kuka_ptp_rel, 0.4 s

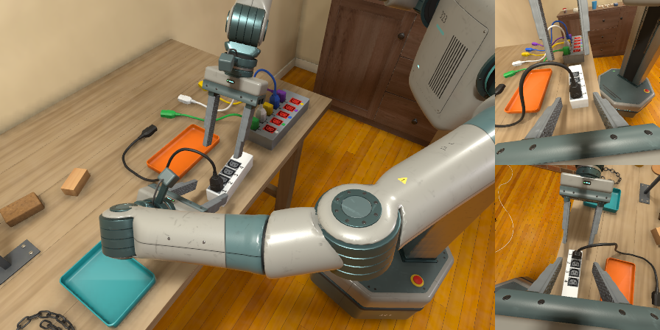R joints 98 7 -95 89 88 -62 21, 634 168 150, 20 38 -90, 89 -46 0, 70. L joints 82 36 -96 48 145 -95 71, 668 244 76, -38 -73 -57, -89 46 0, 72. Torso joints 616. Camera 582 680 661, -1 -67 -75, -100 -1 2

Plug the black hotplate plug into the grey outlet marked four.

R: PTP_REL {A1 -1.89, A2 -1.65, A3 -0.79, A4 -2.47, A5 -1.16, A6 0.95, A7 -0.80}
R: GRIP(53.5)
L: PTP_REL {A1 -4.23, A2 0.37, A3 2.61, A4 5.55, A5 -3.10, A6 5.76, A7 2.19}
L: GRIP(62.0)
